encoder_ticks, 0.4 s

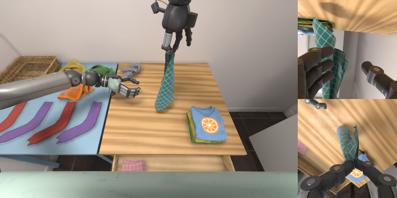R joints 148 10 -131 94 -59 54 -152, 522 -78 1187, 0 0 -100, 76 -65 0, 0, tips 0 0 140, 23 90 139, 0 15 148, -23 89 139. L joints 73 52 -98 92 -14 40 -32, 564 70 945, 4 -95 -31, 100 5 -1, 44, tips 0 32 145, 23 -30 147, 0 -30 147, -23 -30 147. Torso joints 730. Base. Head 0 54. Camera 128 2 1446, 58 0 -82, 0 -100 0
3727,2163,555,3120,1379,2665,323,0,0,0,140,23,90,139,0,15,148,-23,89,139,2874,2643,938,3098,1883,2499,1680,44,0,32,145,23,-30,147,0,-30,147,-23,-30,147,730,0,0,2048,2049,2667

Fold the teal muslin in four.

3727,2163,555,3120,1379,2665,323,0,0,2,138,23,90,139,0,10,146,-23,89,139,2874,2643,938,3098,1883,2499,1680,44,0,32,145,23,-30,147,0,-30,147,-23,-30,146,730,0,0,2048,2050,2667
